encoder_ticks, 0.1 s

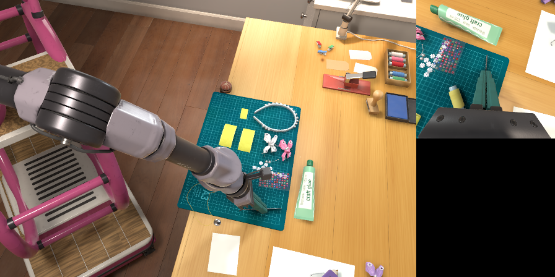R joints -28 74 29 85 -120 15 -101, 715 469 19, 26 45 -85, 87 -50 0, 1. Camera 1060 72 1030, -50 31 -81, 52 85 1
1732,2887,2372,3014,688,2221,897,1

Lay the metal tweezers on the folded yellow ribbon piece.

1732,2875,2372,3025,692,2222,898,0
